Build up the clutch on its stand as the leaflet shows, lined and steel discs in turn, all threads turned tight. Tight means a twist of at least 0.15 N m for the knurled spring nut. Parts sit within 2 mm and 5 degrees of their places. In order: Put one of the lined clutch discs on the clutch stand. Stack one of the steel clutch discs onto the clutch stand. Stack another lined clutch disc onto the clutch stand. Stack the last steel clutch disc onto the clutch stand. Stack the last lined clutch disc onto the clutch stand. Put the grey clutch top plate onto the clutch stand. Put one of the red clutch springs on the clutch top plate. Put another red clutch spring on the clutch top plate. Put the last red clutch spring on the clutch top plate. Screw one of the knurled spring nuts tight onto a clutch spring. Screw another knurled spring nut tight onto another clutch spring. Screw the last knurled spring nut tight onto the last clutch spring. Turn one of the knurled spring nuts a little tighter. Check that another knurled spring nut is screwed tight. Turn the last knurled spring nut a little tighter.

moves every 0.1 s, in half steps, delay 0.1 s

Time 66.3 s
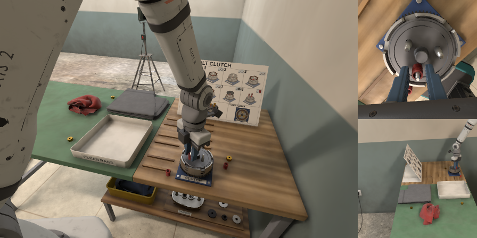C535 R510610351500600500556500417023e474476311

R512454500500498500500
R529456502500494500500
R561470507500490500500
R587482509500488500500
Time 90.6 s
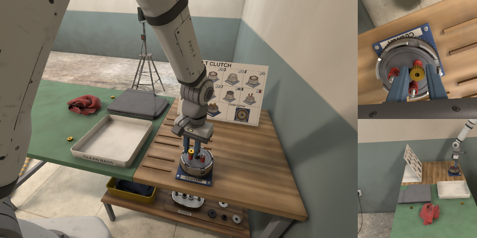C535 R510606351500600500413500548029e472474309

hold
R500502500500476500500
R500502500500432500500
R500502500500398500500
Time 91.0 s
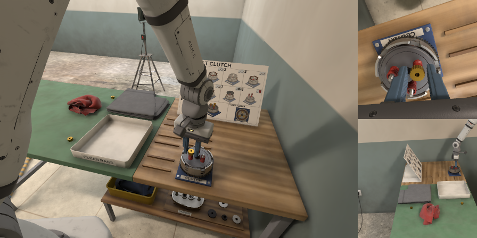C535 R510606351500600500407500536027e472474309

R500502500500388500500
R500502500500388500500
R500502500499388498500
R500502500499386498500
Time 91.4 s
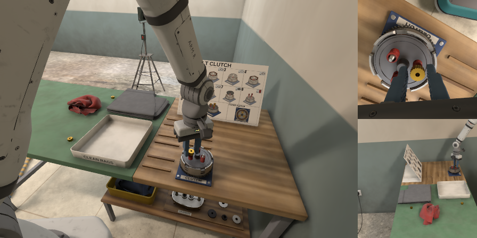C535 R510606351500600500410500457027e472474309

R500502500500386500500
R500502500500386500500
R500502500500386500500
R499502498497388499500
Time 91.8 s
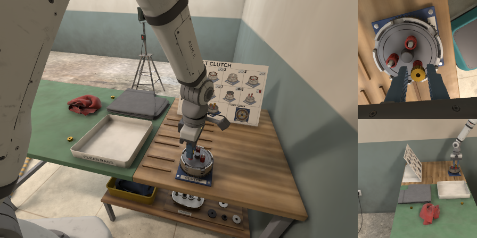C535 R510606351500600500472501404027e472474309

R500502500497388499500
R500502500500386500500
R500502500500386500500
R500502500500388500500
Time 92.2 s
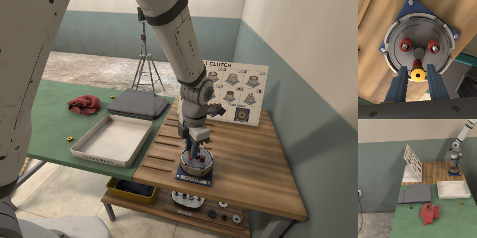C535 R510606351500600500553500415027e472474309

R500502500500388500500
R500502500499386498500
R502502499499386498500
R500502500500386500500
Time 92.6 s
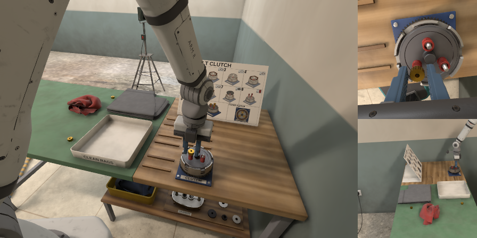C535 R510606351500600500598500482027e472474309

R500502500500388500500
R500502500499388498500
R500502500499386498500
R500502500500386500500
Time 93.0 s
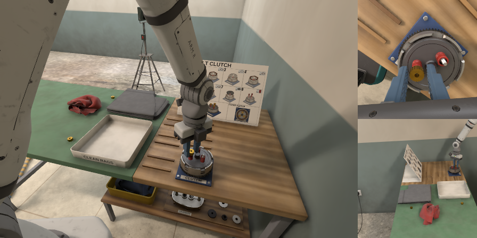C535 R510606351500600500579500561027e472474309

R500502500500388500500
R500502500499388498500
R500502500499386498500
R500502500500386500500
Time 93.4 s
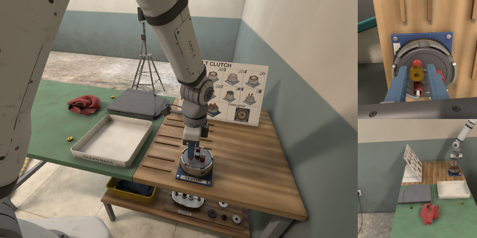C535 R510606351500600500508500600027e472474309

R500502500500386500500
R500502500500412500500
R500502500500456500500
hold
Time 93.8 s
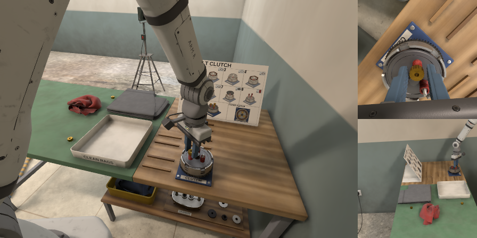C535 R510606351500600500441500581027e472474309

hold
hold
R499502498500502500473
hold
R500502500
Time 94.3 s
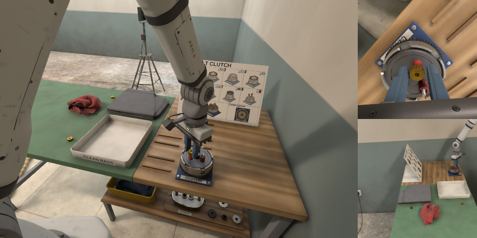C535 R510606351500600500440500580027e472474309

hold
hold
hold
R500502500500524500500
